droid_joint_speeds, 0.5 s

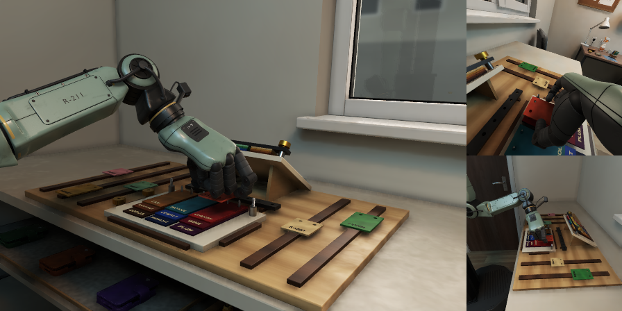R joints 24 1 109 -34 -85 86, 483 -303 66, 35 -11 -93, -31 -95 0, 29, tips 22 23 130, 22 89 131, 8 54 78, -14 51 69. Torso joints 683. Camera -167 -533 277, 93 31 -20, 32 -95 3

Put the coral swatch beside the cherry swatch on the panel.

[-0.02, -0.01, -0.08, -0.04, 0.05, 0.07, 0.88, 0.000, 0.000, 0.000, 0.000, 0.000, 0.000, 0.000, 0.000, 0.000, 0.000, 0.000, 0.000, 0.000]
